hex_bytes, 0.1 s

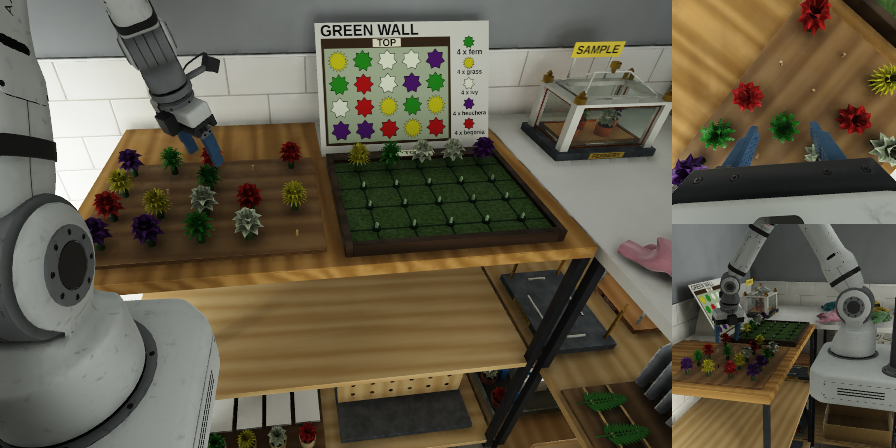R -251 400 722, 16 96 21, 79 0 -61, 68. Base. Camera 499, 1 62 78, 100 -2 0

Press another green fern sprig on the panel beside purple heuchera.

80080380880080080061C800800800
